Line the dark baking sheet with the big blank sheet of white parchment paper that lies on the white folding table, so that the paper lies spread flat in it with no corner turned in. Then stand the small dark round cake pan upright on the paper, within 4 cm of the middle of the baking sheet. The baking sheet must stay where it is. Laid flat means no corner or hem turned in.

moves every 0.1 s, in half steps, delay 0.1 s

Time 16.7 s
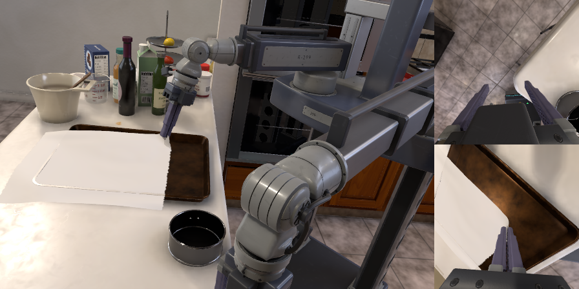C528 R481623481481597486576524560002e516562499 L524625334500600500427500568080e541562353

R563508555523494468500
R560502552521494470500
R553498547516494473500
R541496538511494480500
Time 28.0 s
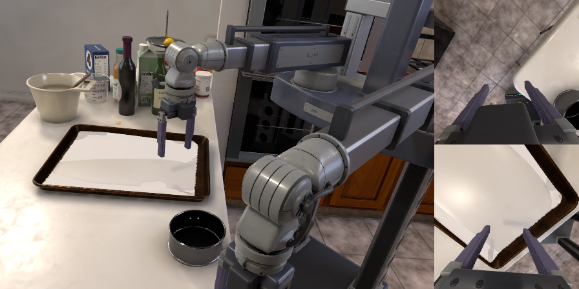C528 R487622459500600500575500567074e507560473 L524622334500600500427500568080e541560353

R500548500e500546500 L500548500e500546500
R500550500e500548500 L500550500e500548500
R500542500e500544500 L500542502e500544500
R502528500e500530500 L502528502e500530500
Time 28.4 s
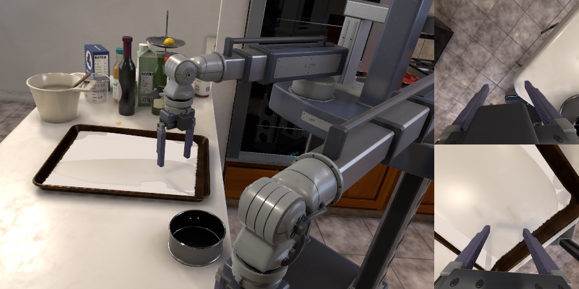C528 R487632459500600500575500567074e507570473 L523632334500600500427500568080e541570353

hold
hold
hold
hold
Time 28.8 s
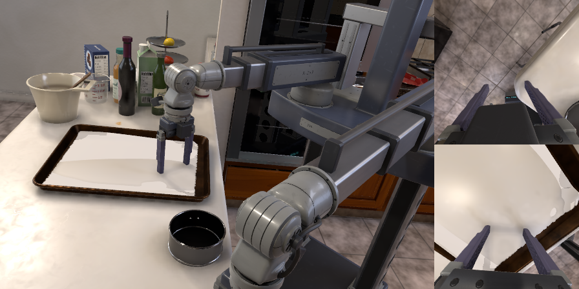C528 R487634459500600500575500567074e507572473 L524634334500600500427500568080e541572353

R500500500 L500500500
R500502500 L500502500
R500504500 L500504500
R502504500
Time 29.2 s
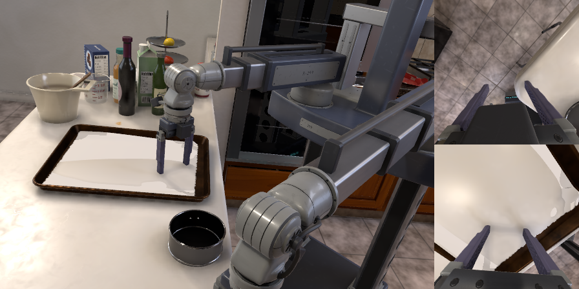C528 R487635458500600500575500567074e507572472 L523635334500600500427500568080e541572353

L500502500
hold
hold
hold
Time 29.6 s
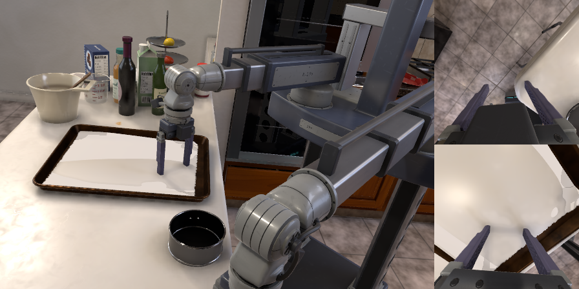C528 R487635458500600500575500567074e507573472 L523636334500600500427500568080e540573353

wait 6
R500500500 L502500500
hold
hold
hold
hold
R503500505
R505500507500498500500
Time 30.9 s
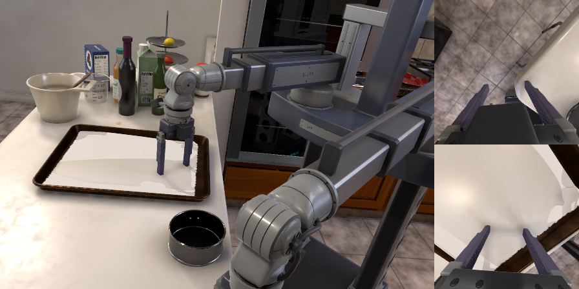C528 R487636458500600500575500567073e507573473 L524636334500600500427500568080e541573353

R506500510
R504500509500498500500
R504500509
hold
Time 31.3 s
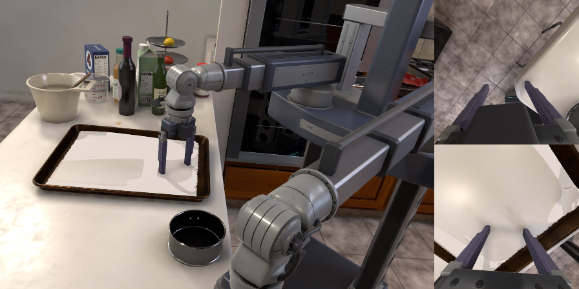C528 R488636460500600500574500567073e508573474 L524636334500600500427500568080e541573353

R501500504
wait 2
R502498502
R502488502e500490500 L500488500e500490500
R500472502e500472500 L500472500e500472500
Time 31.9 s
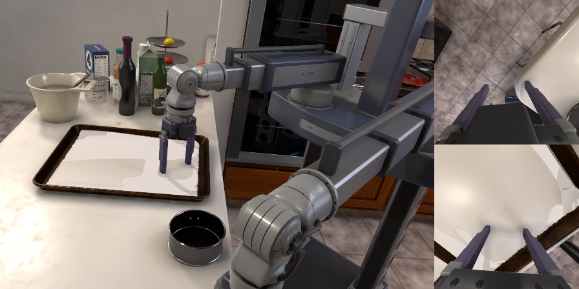C528 R488636461500600500574500568073e509573475 L524636334500600500427500568080e541573353

R500454500e498458500 L500452500e500458500
R502444500e498452500 L502444502e500452500
R502444500e500452500 L502444502e500452500
R500450500e498452500 L500450500e500452500
